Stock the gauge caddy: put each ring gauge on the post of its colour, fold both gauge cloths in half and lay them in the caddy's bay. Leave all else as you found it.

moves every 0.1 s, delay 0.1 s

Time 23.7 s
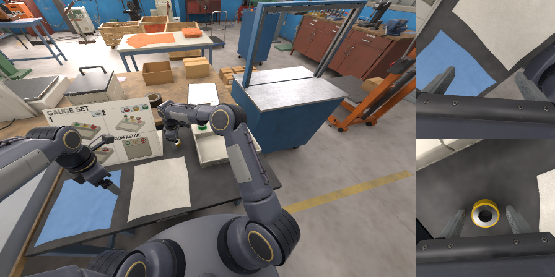C549 R454653372500600500496500400073e514570328 L410618299500600500581500441110e416533225

R501498499501500500460
R501498499501500500460
R501499500500500500460
hold
hold
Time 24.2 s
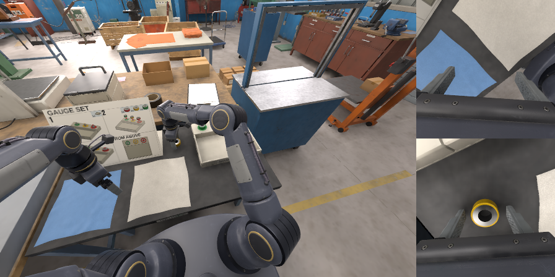C549 R454653372500600500496500400073e514570328 L410618299500600500581500441110e416533225

R500499499500500500460
R501499499500500500460
R501499499500500500490
R501491499500500500490
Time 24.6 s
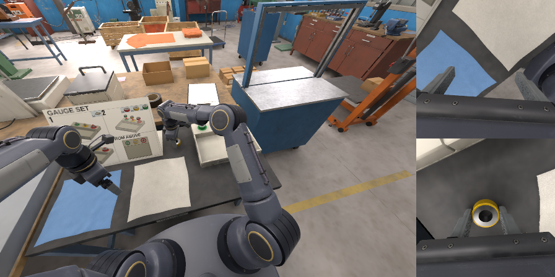C549 R454653372500600500496500400047e514570328 L410618299500600500581500441110e416533225

R501478499500500500490
R501464500
R503453500
R512453505
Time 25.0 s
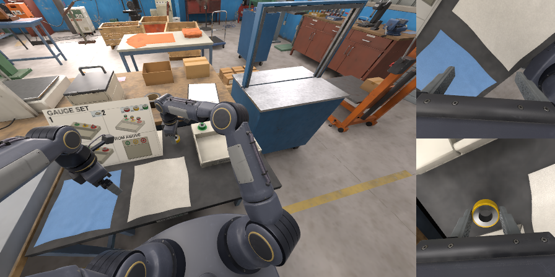C549 R454642372500600500496500400047e515567326 L410618299500600500581500441110e416533225

R525459510
R537472516e525491502
R544486519
R548495521
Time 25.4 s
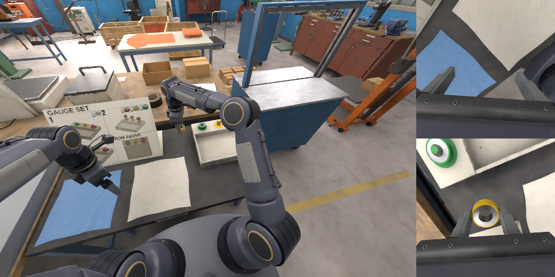C549 R465628377500600500496500400047e521561324 L410618299500600500581500441110e416533225

R548497521
R548497521
R549498521
R547498520
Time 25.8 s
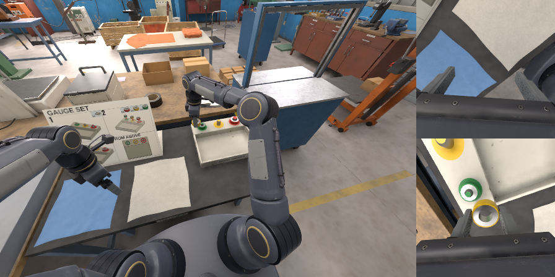C549 R485627386500600500496500400047e533560326 L410618299500600500581500441110e415533225

R548498521
R547499521
R546500520
R537504516
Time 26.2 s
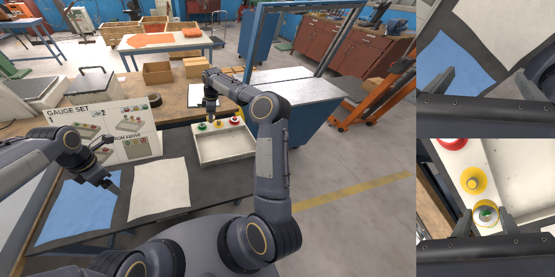C549 R505627395500600500496500400047e543561327 L410618299500600500581500441110e415533225

R525510511
R513510505
R505504501
hold
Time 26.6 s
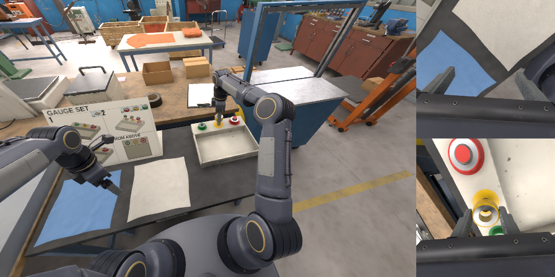C549 R514631399500600500496500400047e547563328 L410618299500600500581500441110e415533225

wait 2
R500500499
R500506499
R500512499
R500516499
